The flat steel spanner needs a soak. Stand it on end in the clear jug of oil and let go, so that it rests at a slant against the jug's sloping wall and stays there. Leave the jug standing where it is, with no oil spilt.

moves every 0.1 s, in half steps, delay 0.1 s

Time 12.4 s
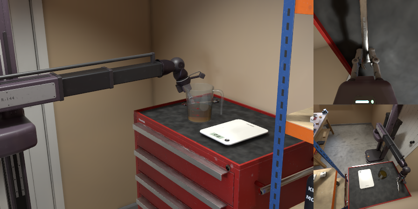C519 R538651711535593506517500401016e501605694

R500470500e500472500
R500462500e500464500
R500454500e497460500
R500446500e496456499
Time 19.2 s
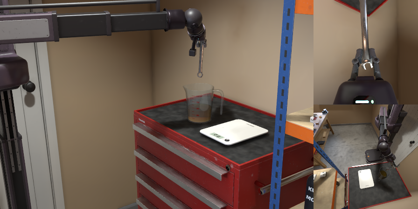C519 R545575666527561574406500534016e508545623

R501498499
hold
hold
hold
R500506500
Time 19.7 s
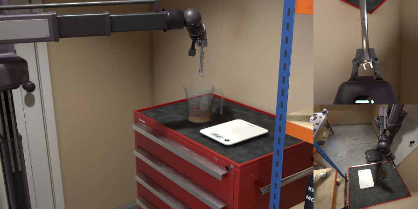C519 R545574666528561574406500535016e507545623

R500516500e500516500
R500530500e500530500
R500540500e500540500
R501550499e501544501
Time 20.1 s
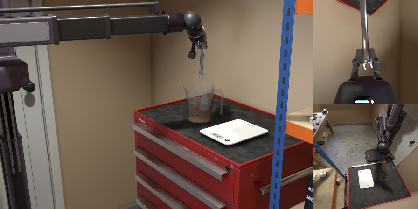C519 R545579666528561574406500535016e507551623

R500556497e502544504
R499556499e502544504
R500550500503500500500e500542503
R500552500e501544501
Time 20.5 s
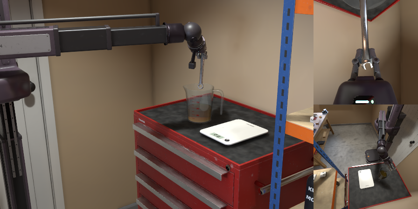C519 R545591666527562573406500535016e508561624

R500550500e500542500
R500550500e499542501
R499548499e500542500
R499550499e500542500
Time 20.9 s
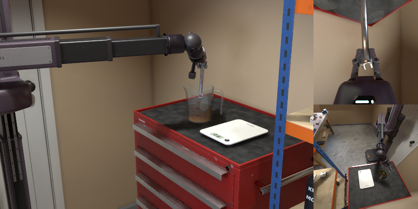C519 R545601666527562573406500535016e508571624

R500550500e500542500
R500550500e500544500
R500550500e500542500
R500548500e500544500
